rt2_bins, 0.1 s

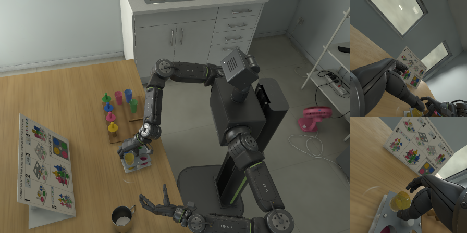R 541 87 102, 2 -2 -100, 100 0 2, 54, tips 12 6 104, 20 72 105, 6 73 105, -8 34 56, -18 33 50. L 450 335 230, 35 -94 0, -94 -35 0, 81, tips 13 10 103, 18 -89 104, 3 -90 105, -11 -90 102, -24 -88 86. Base. Camera 504 797 1260, -14 -62 -77, -99 13 8

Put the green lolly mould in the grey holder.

0 127 116 131 128 128 128 85 128 128 128 128 128 128 128 128 128 128 128 128 128 128 128 128 128 128 128 128 128 0 128 128 128 128 128 128 128 128 128 128 128 128 128 128 128 128 128 128
